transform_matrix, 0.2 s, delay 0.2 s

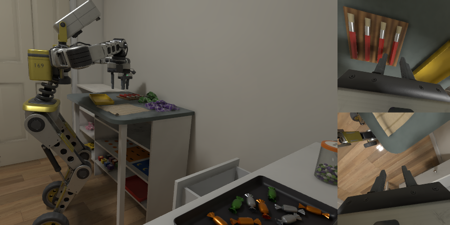R 326 -284 981, 0 0 -100, 100 -1 0, 44. L 453 377 885, 0 0 -100, -87 -50 0, 35. Base. Camera 191 -1490 1142, 32 92 -23, 95 -31 7
right matrix: 0.014 1.000 -0.001 0.326 1.000 -0.014 0.001 -0.284 0.001 -0.001 -1.000 0.981; gripper: 0.044
left matrix: 0.501 -0.865 -0.003 0.453 -0.865 -0.501 0.000 0.377 -0.001 0.003 -1.000 0.885; gripper: 0.035
base: 0.000 0.000 0.000

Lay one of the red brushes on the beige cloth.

right matrix: 0.013 1.000 -0.001 0.327 1.000 -0.013 0.001 -0.284 0.001 -0.001 -1.000 0.981
left matrix: 0.501 -0.865 -0.003 0.455 -0.865 -0.501 0.001 0.373 -0.002 0.002 -1.000 0.848
